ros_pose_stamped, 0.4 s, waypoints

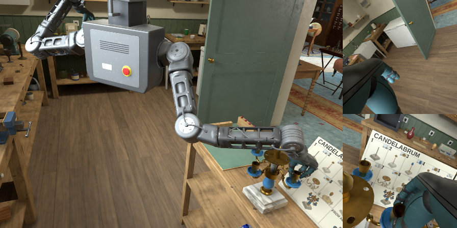R -48 -806 236, 12 9 -99, 55 -83 -1, 20, tips 15 29 124, 24 63 126, 6 64 125, -10 43 56. L 325 501 572, 0 0 -100, -100 0 0, 96, tips 15 12 123, 21 -106 124, 4 -106 125, -13 -107 122. Base. Camera -964 -666 861, 81 36 -46, 43 -90 6
right_pose: {position: {x: -0.0480, y: -0.8059, z: 0.2363}, orientation: {x: -0.955, y: -0.288, z: -0.070, w: 0.026}}
right_gripper: {position: 0.0198}
right_thumb: {thumb_x: 0.0148, thumb_y: 0.0288, thumb_z: 0.1244}
right_index: {index_x: 0.0238, index_y: 0.0630, index_z: 0.1256}
right_middle: {middle_x: 0.0057, middle_y: 0.0642, middle_z: 0.1249}
right_ring: {ring_x: -0.0099, ring_y: 0.0428, ring_z: 0.0556}
left_pose: {position: {x: 0.3249, y: 0.5010, z: 0.5717}, orientation: {x: -0.707, y: 0.707, z: 0.000, w: 0.000}}
left_gripper: {position: 0.0960}
left_thumb: {thumb_x: 0.0150, thumb_y: 0.0120, thumb_z: 0.1231}
left_index: {index_x: 0.0211, index_y: -0.1057, index_z: 0.1242}
left_middle: {middle_x: 0.0040, middle_y: -0.1062, middle_z: 0.1253}
left_ring: {ring_x: -0.0126, ring_y: -0.1069, ring_z: 0.1215}
base: {forward: 0.0000, left: 0.0000, turn_left: 0.000}

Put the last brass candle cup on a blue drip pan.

right_pose: {position: {x: -0.0480, y: -0.8060, z: 0.2292}, orientation: {x: -0.955, y: -0.288, z: -0.070, w: 0.026}}
right_gripper: {position: 0.0049}
right_thumb: {thumb_x: 0.0168, thumb_y: 0.0450, thumb_z: 0.1198}
right_index: {index_x: 0.0223, index_y: 0.0541, index_z: 0.1230}
right_middle: {middle_x: 0.0056, middle_y: 0.0564, middle_z: 0.1217}
right_ring: {ring_x: -0.0099, ring_y: 0.0426, ring_z: 0.0560}
left_pose: {position: {x: 0.3248, y: 0.5011, z: 0.5719}, orientation: {x: -0.707, y: 0.707, z: 0.000, w: 0.000}}
